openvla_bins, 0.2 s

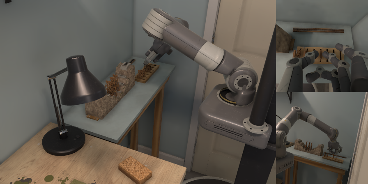R 60 -182 1708, -53 54 65, 43 -49 76, 11, tips 0 -23 176, 30 51 178, 0 11 178, -30 -25 119. Base. Camera 1686, 3 -85 -52

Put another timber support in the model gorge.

127 131 129 128 128 128 18 128 128 128 128 128 128 128 128 128 128 128 128 128 128 128
